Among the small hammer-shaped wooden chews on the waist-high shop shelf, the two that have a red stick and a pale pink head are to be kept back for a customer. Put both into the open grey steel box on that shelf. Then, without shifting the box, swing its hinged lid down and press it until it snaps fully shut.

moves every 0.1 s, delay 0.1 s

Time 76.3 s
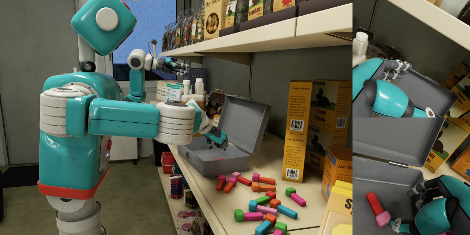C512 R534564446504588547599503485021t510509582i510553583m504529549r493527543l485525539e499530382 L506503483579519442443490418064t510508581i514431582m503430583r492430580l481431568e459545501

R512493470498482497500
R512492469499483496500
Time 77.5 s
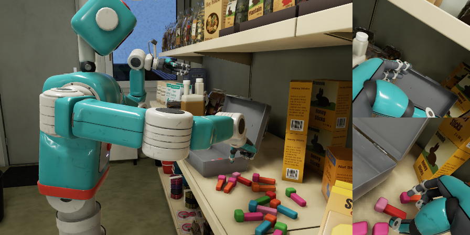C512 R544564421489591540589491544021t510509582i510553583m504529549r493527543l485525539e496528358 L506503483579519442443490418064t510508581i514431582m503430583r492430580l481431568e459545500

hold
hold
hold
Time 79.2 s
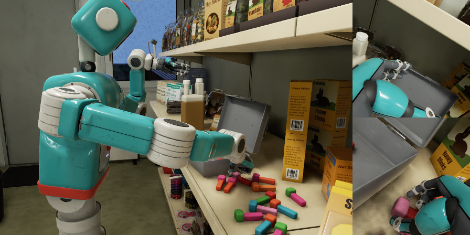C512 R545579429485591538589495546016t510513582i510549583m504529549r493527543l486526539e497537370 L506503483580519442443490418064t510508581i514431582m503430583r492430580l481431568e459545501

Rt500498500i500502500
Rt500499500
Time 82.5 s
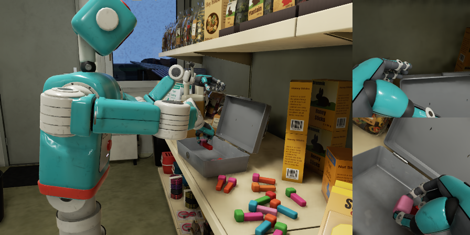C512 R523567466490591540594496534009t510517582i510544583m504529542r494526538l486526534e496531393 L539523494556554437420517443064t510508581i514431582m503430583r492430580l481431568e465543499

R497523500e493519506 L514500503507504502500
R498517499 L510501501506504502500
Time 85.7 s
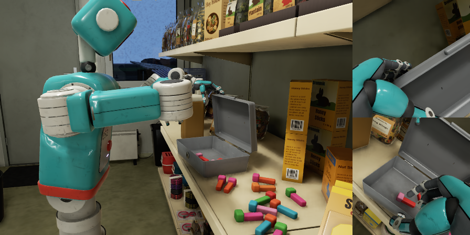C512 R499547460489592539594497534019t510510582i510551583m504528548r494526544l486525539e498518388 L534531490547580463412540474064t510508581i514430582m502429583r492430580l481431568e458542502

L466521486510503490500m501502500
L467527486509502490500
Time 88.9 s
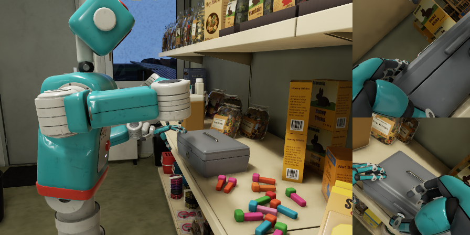C512 R499547460489591539594497534019t510510582i510551583m504528548r494526544l486525539e498518388 L501569480573565480433574496064t510508581i514426580m503424581r492424578l481431568e416567467

R500500500 Lm499525502r500522504l501501501
Li499517505m499525502r500523504
R499499496t500489500i500512500 L500502500i499518504m499526501r500524504
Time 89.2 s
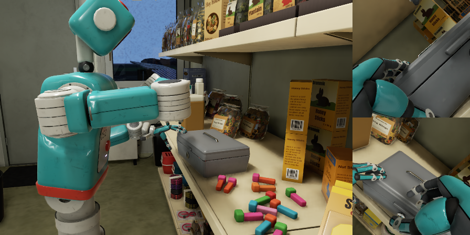C512 R499547460489591539594497534019t510510582i510551583m504528548r494526544l486525539e498518388 L501569480573565480433574496064t510508581i514428581m503425581r492425579l481432568e416567468

R499498489t500482499i500518499e502494489 L500491501m499527501r500524504
R499496482e502488482 L499479506i500517503m499525500r500523503l501499499e499497508
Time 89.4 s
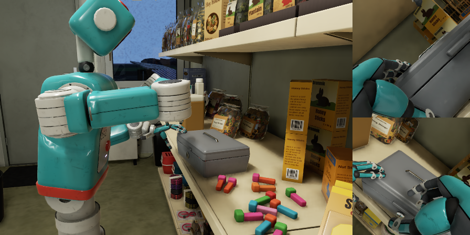C512 R499547459489591539594497534028t510505582i509558583m504528548r494526544l486525539e498518388 L502568480573566480432574496064t510508581i514432583m503430583r492430580l482433569e416567468

R497495477e501488478 L496469514i500511502r500517501l500498499e501488524
R496495475 L495463521i500496499m500505499r500505500
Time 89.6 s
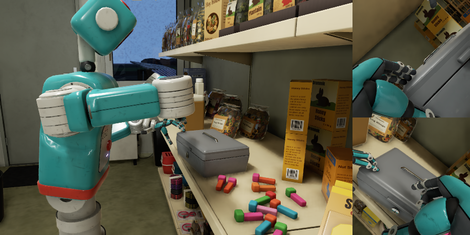C512 R499546453489591539594497534045t510493581i510569582m504528548r494526544l486525539e499515381 L501561483571567479431572495050t510508581i514445585m502450583r492448583l482433569e416564473

R498496475 L497465524i500487498m500486501r500489499l499498499
R500497478 L498470524i500487497m501482501r500486499
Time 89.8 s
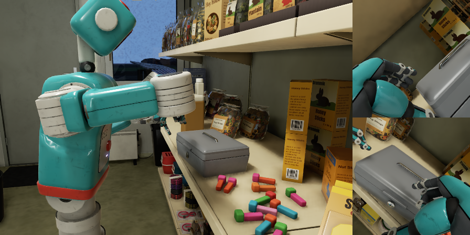C512 R499545448489592539594497534046t510492581i510569582m504528548r494526544l486525539e499514376 L501553488571567479431572495054t510508581i513440585m502447583r492446583l482432568e417561480

R499498481 L498476520m501484500r500487499
R499498487 L498485514m501491499r500490498
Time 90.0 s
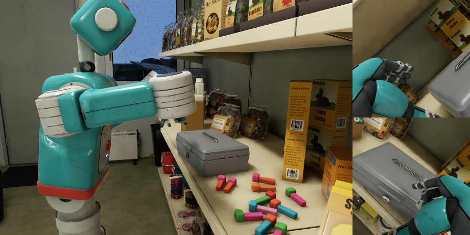C512 R499545445489591539594497534046t510492581i510569582m504528548r494526544l486525539e499514374 L501549492571567479430572495063t510508581i514433583m502436584r492437582l481432568e418560482

R499499494 L498493506
hold
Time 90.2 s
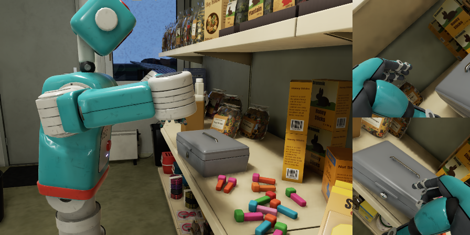C512 R499545443489591539594497534046t510492581i510569582m504528548r494526544l486525539e498514371 L500546495571567479431572495064t510508581i514431582m503431583r492432581l481432568e419559485

hold
hold
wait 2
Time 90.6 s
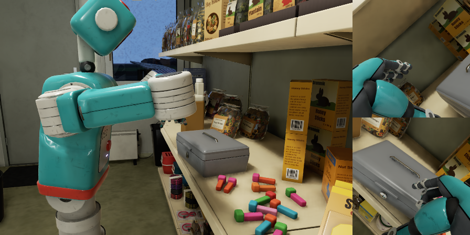C512 R499545443489592539594497534046t510492581i510569582m504528548r494526544l486525539e498514371 L500546495571567479431572495064t510508581i514431582m503430583r492430580l481432568e419558485

R499500498 L499500499
hold
hold
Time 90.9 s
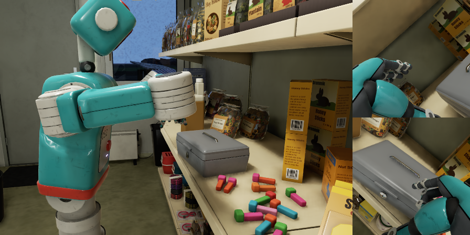C512 R499545442489592539594497534046t510492581i510569582m504528548r494526544l486525539e498514371 L500546495571567479431572495064t510508581i514431582m503430583r492430580l481432568e419558485

R498499499
hold
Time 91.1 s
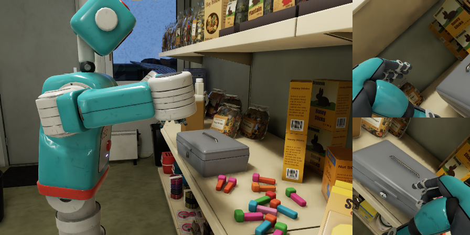C512 R499545442489592539594497534046t510492581i510569582m504528548r494526544l486525539e498514371 L500546495571567479431572495064t510508581i514431582m503430583r492430580l481432568e419558485

hold
hold
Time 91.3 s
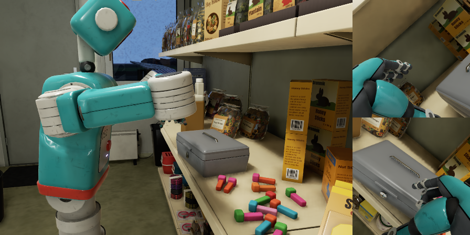C512 R499545442489592539594497534046t510492581i510569582m504528548r494526544l486525539e498514371 L500546495571567479431572495064t510508581i514431582m503430583r492430580l481432568e419558485

hold
hold
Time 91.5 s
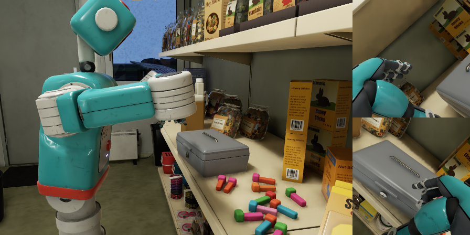C512 R499545442489592539594497534046t510492581i510569582m504528548r494526544l486525539e498514371 L500546495571567479431572495064t510508581i514431582m503430583r492430580l481432568e419558485

hold
hold
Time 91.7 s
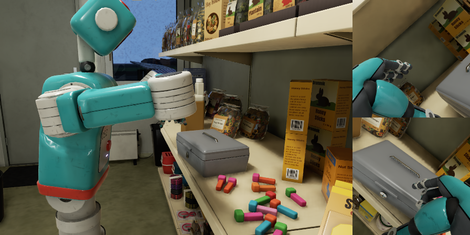C512 R499545442489592539594497534046t510492581i510569582m504528548r494526544l486525539e498514371 L500546495571567479431572495064t510508581i514431582m503430583r492430580l481432568e419558485

done
